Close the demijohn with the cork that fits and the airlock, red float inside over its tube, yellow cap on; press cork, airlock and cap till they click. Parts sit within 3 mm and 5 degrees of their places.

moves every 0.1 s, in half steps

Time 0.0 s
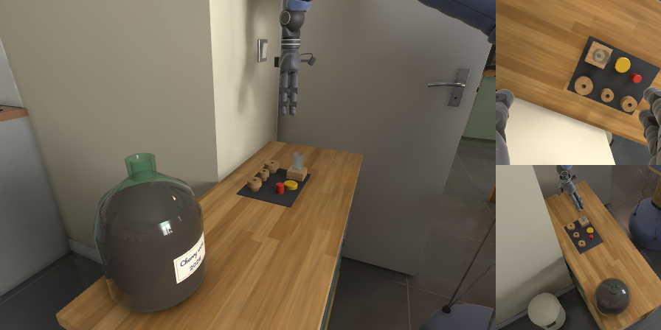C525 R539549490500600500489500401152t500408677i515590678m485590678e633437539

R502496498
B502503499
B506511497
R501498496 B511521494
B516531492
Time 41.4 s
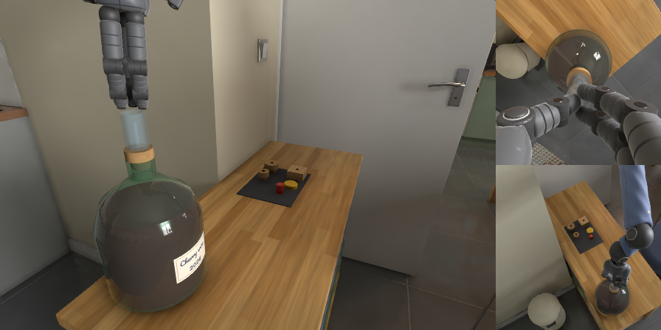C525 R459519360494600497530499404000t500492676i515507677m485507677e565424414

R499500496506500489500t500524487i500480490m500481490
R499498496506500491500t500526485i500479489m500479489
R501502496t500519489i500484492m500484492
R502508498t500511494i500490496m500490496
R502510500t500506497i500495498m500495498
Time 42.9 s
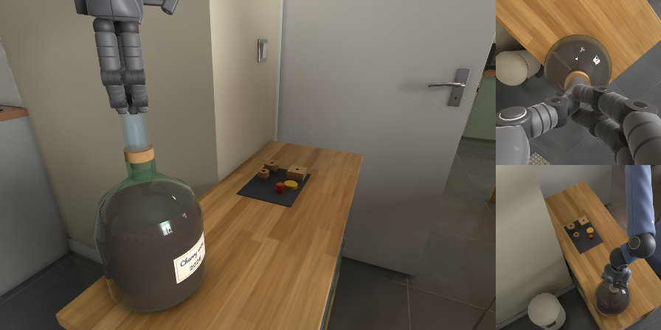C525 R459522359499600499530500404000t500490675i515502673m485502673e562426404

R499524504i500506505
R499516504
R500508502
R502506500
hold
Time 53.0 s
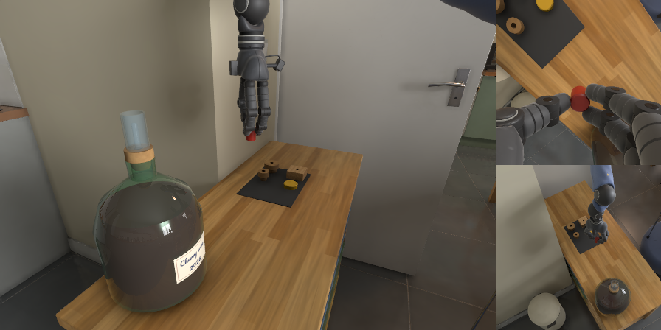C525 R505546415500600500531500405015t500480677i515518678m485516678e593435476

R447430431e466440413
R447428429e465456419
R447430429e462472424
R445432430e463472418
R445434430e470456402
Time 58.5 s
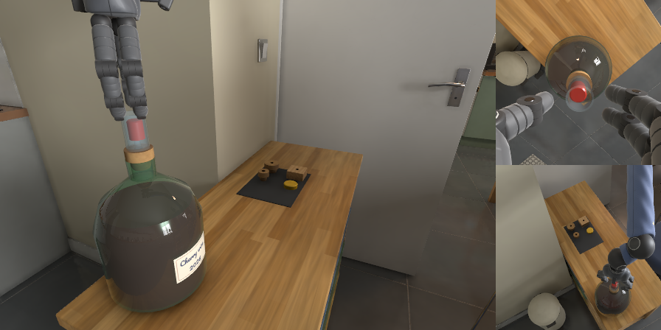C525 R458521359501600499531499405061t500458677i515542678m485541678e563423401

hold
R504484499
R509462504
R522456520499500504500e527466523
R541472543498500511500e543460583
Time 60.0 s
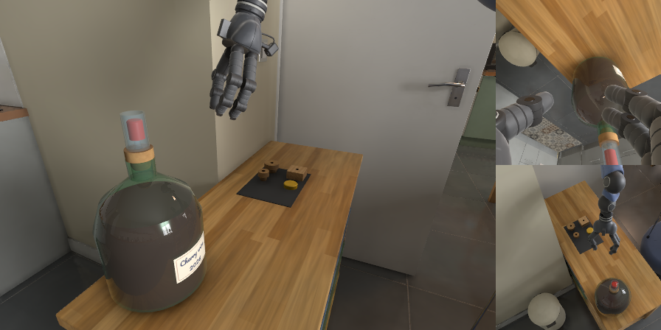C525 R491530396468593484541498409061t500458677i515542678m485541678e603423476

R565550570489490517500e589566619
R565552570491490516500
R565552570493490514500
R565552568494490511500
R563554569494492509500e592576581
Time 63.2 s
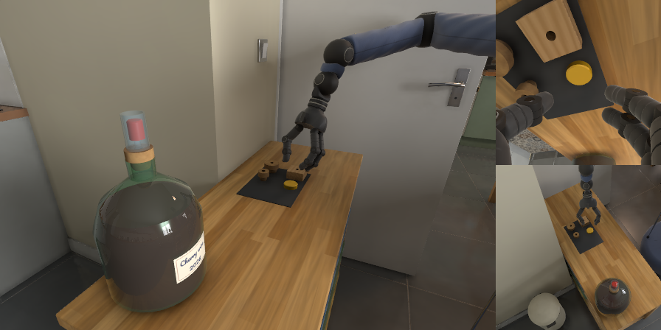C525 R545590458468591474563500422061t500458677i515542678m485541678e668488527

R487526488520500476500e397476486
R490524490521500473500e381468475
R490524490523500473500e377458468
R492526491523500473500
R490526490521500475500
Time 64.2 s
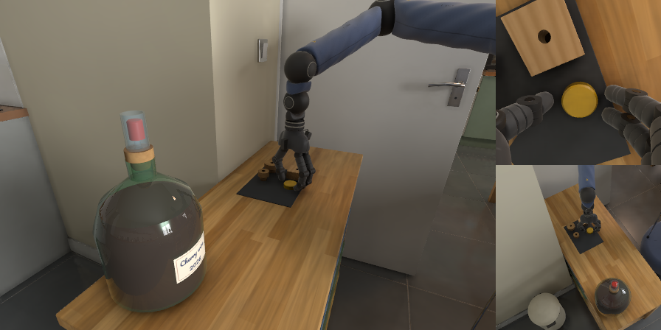C525 R541606456500600499563499422061t500458677i515542678m485541678e622478514

hold
R500496498
hold
hold
hold
R502498498t500505500i500495500m500495500
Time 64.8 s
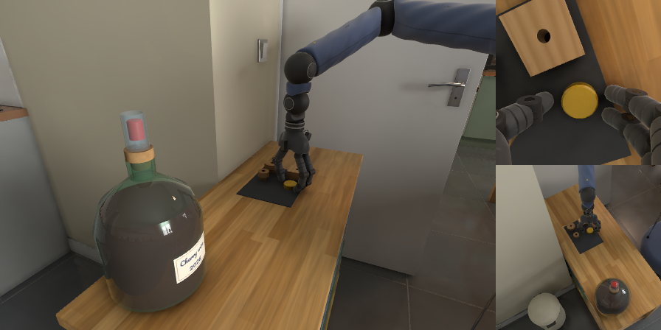C525 R541606456500600500563500422061t500458677i515541678m485541678e622478514

R500500498
Rt500505500i500495500m500495500
Rt500505500i500495500m500495500
Rt500505500i500495500m500495500
Rt500505500i500495500m500495500
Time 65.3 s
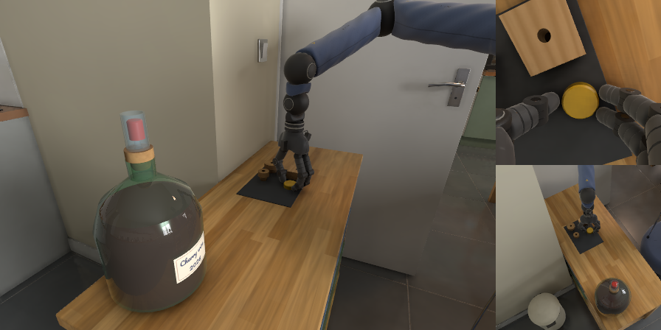C525 R541607456500600500563500422045t500466677i515534678m485533678e622478514

Rt500505500i500495500m500496500
Rt500505500i500495500m500496500
Rt500501500i500495500m500496500
Rt500502500i500499500m500499500
Rt500503499
R502498498
hold
R502494498
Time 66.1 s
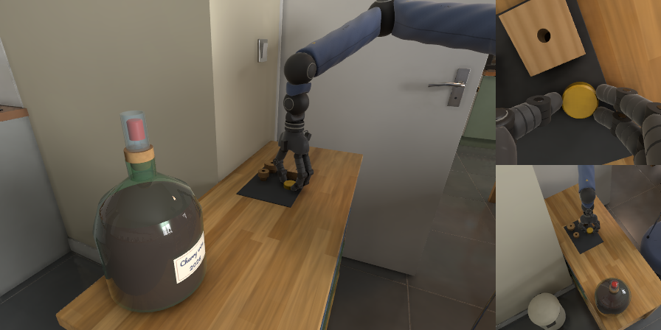C525 R541607456500600500563500422040t500469677i515531678m485531678e622478514

R502478498
R502456498e511482502
R499428494e512468500
R494412489e507460494
R480404473e491456486
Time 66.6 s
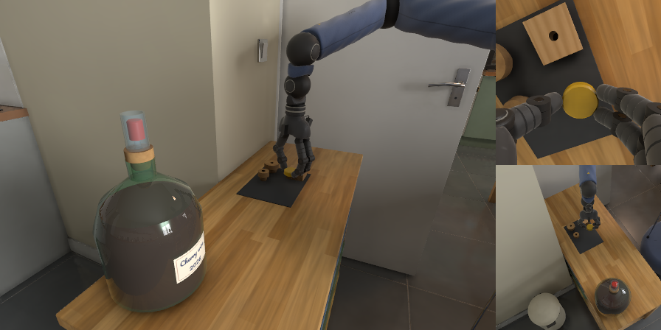C525 R540591454500600499562500422040t500469677i515531678m485531678e624472513

R467406458e470454473
R456412446e456454466
R453416440e450438453
R450418437e448424445
R450422437e450432445
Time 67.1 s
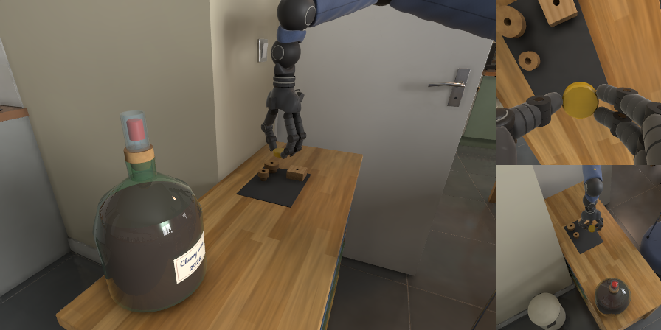C525 R529572442500600500562500422040t500469677i515531678m485531678e614456503

R448424433e448450447
R446426433e451442439
R445428432e453430430
R445428432e455440431
R445428432e454458436
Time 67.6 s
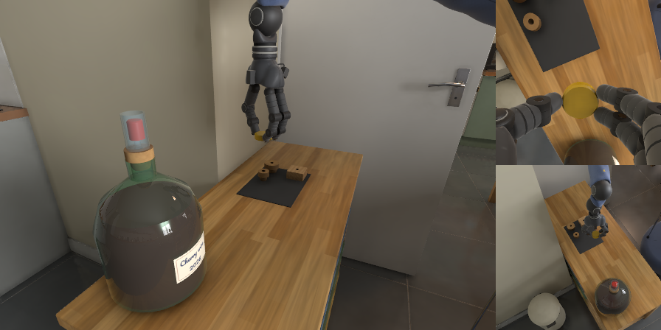C525 R513551423500600500562500422040t500469677i515531678m485531678e601439486

R445432432e454466436
R445432430e458452423
R444434428e462440414
R444434428e460450414
R443434428e459468421
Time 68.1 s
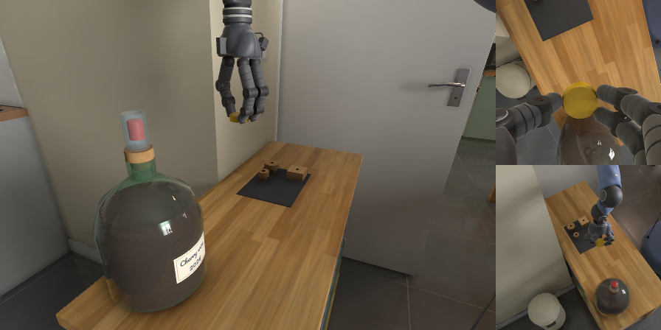C525 R498534405500600500562500422040t500469677i515531678m485531678e590425465

R441438430e457478421
R441438428
R442438426e464468403
R442440424e469460390
R441440422e467470390
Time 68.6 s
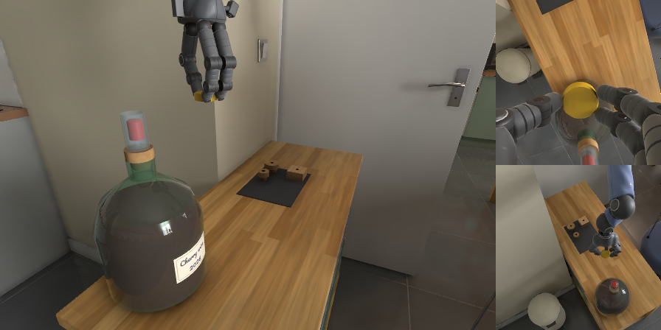C525 R484520389501600500562499422040t500469677i515531678m485531678e581416440

R441444422e462486395
R438448425
R438450425
R439456423e466502374
R442462426e473500367
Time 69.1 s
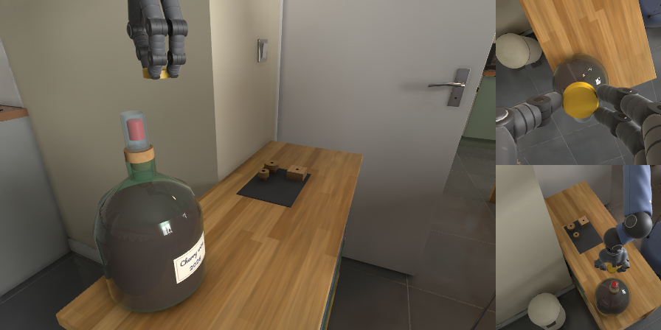C525 R465506368501600499562499422040t500469677i515531678m485531678e572414411

R452474434e475510387
R463488450
R478498474
hold
hold
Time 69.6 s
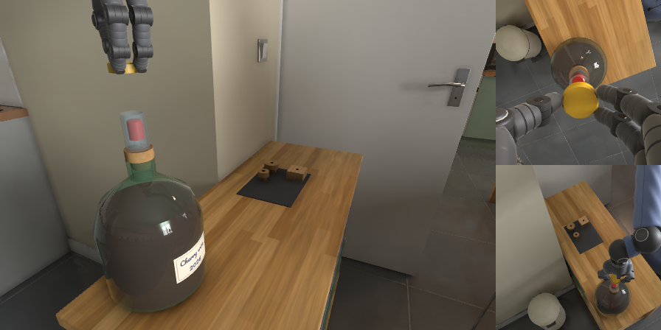C525 R458504359500600500562500422040t500469677i515531678m485531678e568415393

hold
R504496497
hold
hold
R504498497
Rt500502500i500498499m500498499
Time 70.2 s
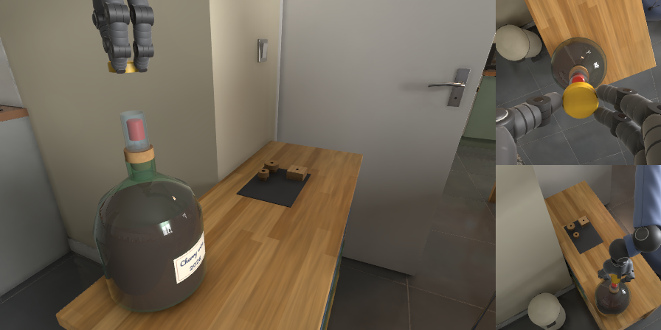C525 R458504359500600500562500422040t500469677i515531678m485531678e569415394

R504498497
hold
hold
R502514498
R502532498
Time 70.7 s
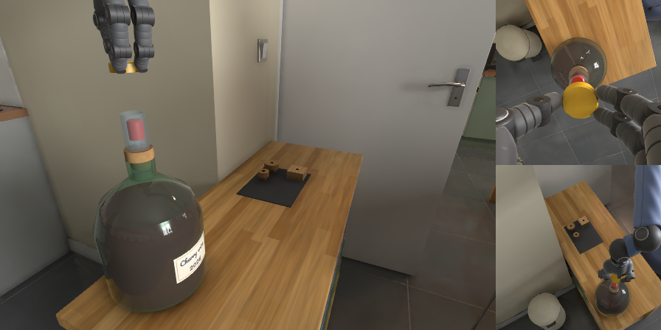C525 R459505359500600500562500422040t500469677i515531678m485530678e568415394

R500546498500500502500
R500548498
R502544498
R502536498
R502524498
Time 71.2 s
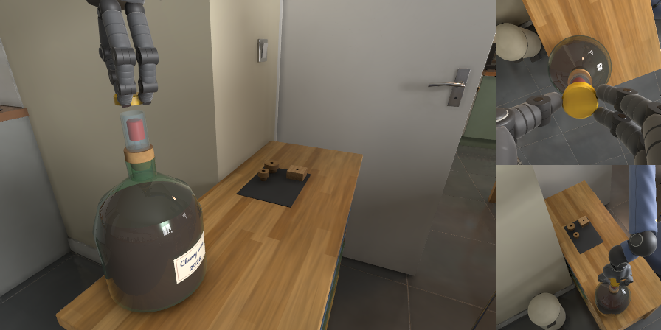C525 R458517359499600500562500422040t500469677i515531678m485530678e565420400

R504516497
R504510497
R504510497
R502508498
R502508498
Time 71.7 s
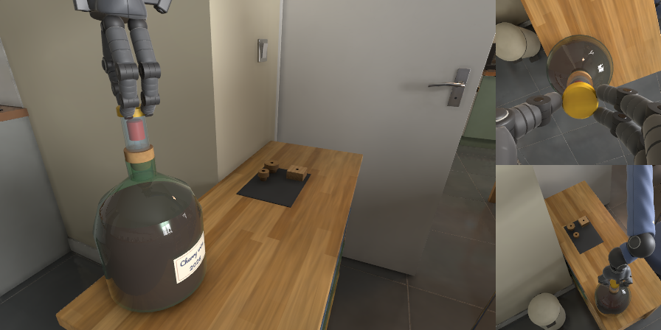C525 R458521359499600500562500422040t500469677i515531678m485530678e564422402

R502504498
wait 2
Rt500502499m500499500
Rt500501500i500499500
Rt500499500i500501500m500501500
Rt500497500i500502500m500502500
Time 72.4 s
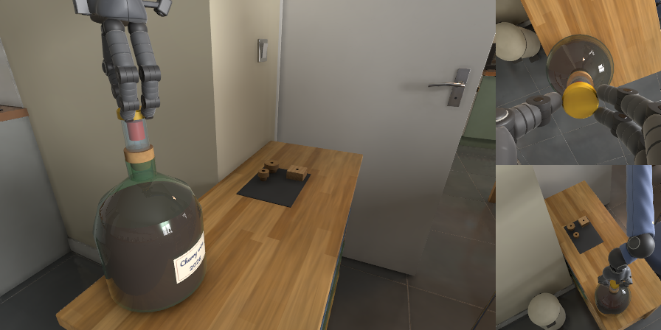C525 R458522359499600500562500422041t500468677i515532678m485532678e564423402

Rt500496500i500504500m500504500
Rt500495500i500505500m500505500
Rt500494500m500505500
Ri500503500
hold
hold
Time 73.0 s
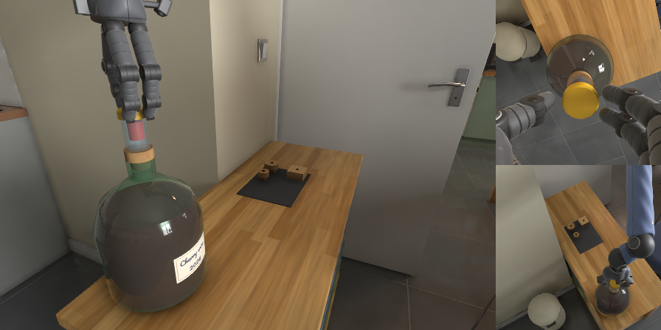C525 R458522359499600500562500422055t500460677i515538678m485538678e564423402

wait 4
R502496498
R502478498
R504460497
R504466497
hold
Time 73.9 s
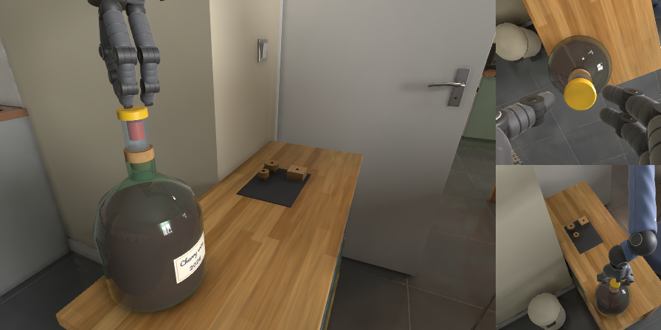C525 R458516359499600500562500422055t500460677i515538678m485538678e565420401

R502500498500500500500
hold
Rt500505500i500496500m500496500
R503496495t500506500i500495500m500495500
Rt500506499
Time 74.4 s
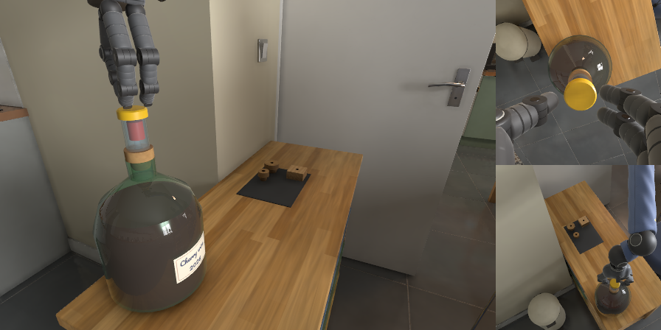C525 R458516359499600500562500422047t500465677i515534678m485534678e565420401

R502496498t500506499i500495500m500495500
Rt500505500i500495500m500496500
Rt500504500m500496500
Rt500504500i500496500m500496500
Rt500505500i500496500m500496500
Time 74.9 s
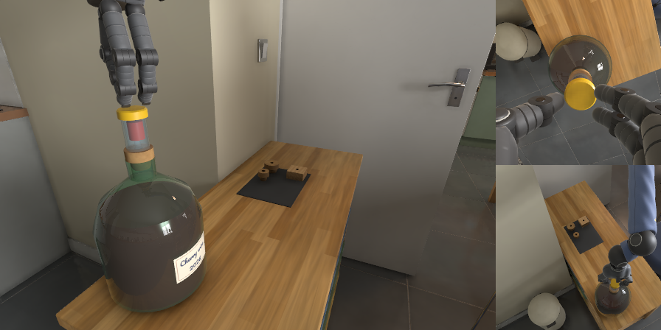C525 R458516360499600500562500422033t500472676i515528678m485528678e565420401

Ri500496500m500496500
Rt500504500i500496500m500496500
Rt500504500i500496500m500496500
Rt500504500i500496500m500496500
Rt500504500i500496500m500496500
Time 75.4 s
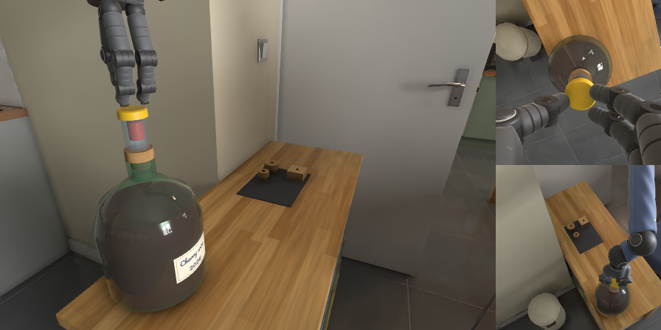C525 R458516360499600500562500422021t500479676i515522678m485522678e565420401

Rt500504500i500496500m500496500
Rt500504500i500496500m500496500
Rt500504500i500496500m500496500
Rt500504500i500496500m500496500
Rt500504500i500496500m500496500
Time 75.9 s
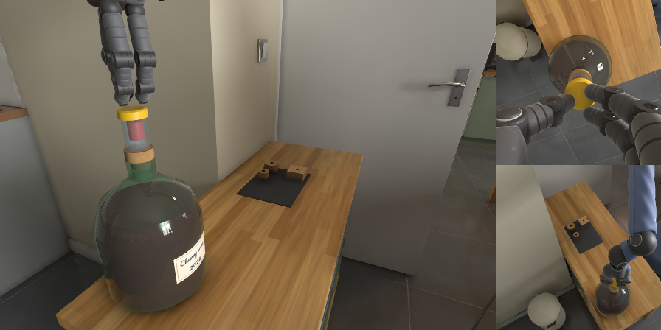C525 R458516360499600500562500422009t500485676i515516678m485516678e565420401

Rt500504500i500496500m500496500
Rt500504500i500496500m500496500
Rt500504500i500496500m500496500
Rt500504500i500495500m500496500
Ri500495500m500495500
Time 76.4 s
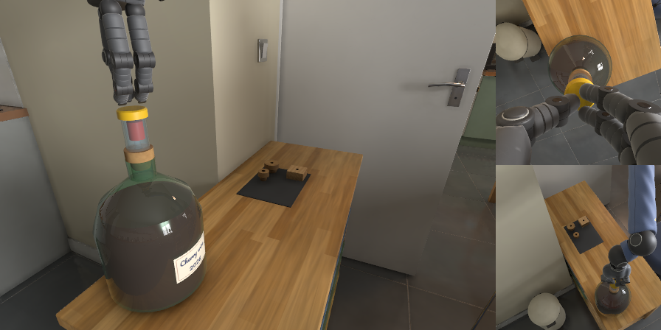C525 R458516360499600500562500422000t500491676i515510678m485511678e565420401

Rm500495500
R504500497t500507497i500495498m500495498
Rt500519491i500486494m500487494
Rt500528483i500478488m500479488
R501498496t500522487i500483491m500483491
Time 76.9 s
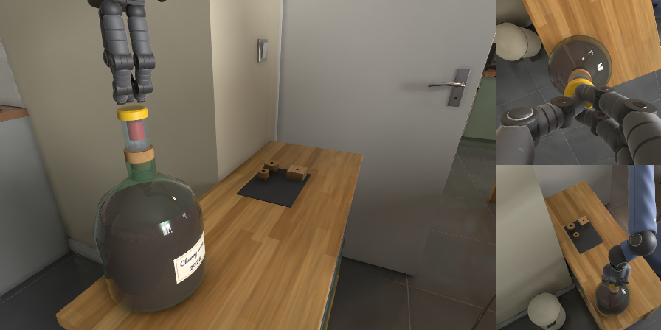C525 R458517360499600500562500422000t500497674i515505677m485505676e565420401

Rt500512493i500489495m500490495
Rt500508495i500493496m500493497
Rt500503498i500497499m500497499
R502498500t500498501i500501501m500502501
Rt500498501i500502501m500503501
hold
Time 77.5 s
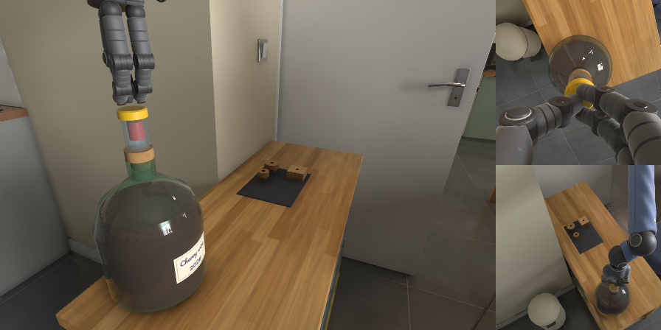C525 R458517360499600500562500422000t500495675i515506678m485507677e565421401

Rt500499500
hold
R503500495500500498500
Rm500499500
R502498498
hold
